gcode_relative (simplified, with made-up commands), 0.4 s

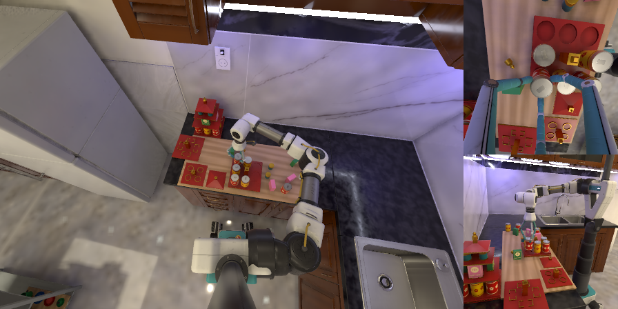R 542 -32 137, 0 0 -100, -85 52 0, 45, tips 0 -26 199, 25 15 199, -28 16 199. Base. Camera 43 -4 1136, 46 1 -89, 2 -100 0

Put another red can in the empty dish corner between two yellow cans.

G91 G1 X-0.7 Y0.6 Z-2.3 A0.0 B0.0 C0.0 S30.4
